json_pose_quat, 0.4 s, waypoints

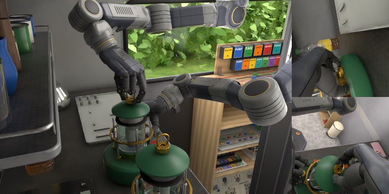R 583 -45 229, 0 -1 -100, -54 84 0, 24, tips 16 27 124, 24 66 126, 6 66 125, -10 40 66, -22 39 60. L 534 -94 62, 60 57 -56, -71 71 -3, 36, tips 10 -11 123, 13 -80 125, 6 -43 73, -9 -41 65, -21 -39 58. Base. Camera 858 524 503, -45 -80 -40, -87 50 0
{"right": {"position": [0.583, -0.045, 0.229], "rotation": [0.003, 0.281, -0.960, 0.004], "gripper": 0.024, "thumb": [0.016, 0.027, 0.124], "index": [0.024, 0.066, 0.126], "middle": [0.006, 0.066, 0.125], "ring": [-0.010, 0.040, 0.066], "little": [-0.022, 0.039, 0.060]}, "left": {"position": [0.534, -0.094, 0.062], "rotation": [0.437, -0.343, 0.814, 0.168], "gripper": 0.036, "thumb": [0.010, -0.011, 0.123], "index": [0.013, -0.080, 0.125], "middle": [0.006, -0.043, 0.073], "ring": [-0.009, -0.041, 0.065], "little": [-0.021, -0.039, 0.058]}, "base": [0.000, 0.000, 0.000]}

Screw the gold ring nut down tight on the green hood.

{"right": {"position": [0.584, -0.046, 0.228], "rotation": [0.004, 0.187, -0.982, 0.003], "gripper": 0.005, "thumb": [0.016, 0.038, 0.122], "index": [0.023, 0.060, 0.124], "middle": [0.006, 0.062, 0.124], "ring": [-0.010, 0.040, 0.063], "little": [-0.021, 0.040, 0.058]}, "left": {"position": [0.533, -0.092, 0.051], "rotation": [0.426, -0.339, 0.820, 0.176], "gripper": 0.038, "thumb": [0.015, -0.011, 0.124], "index": [0.015, -0.083, 0.125], "ring": [-0.010, -0.041, 0.065]}}
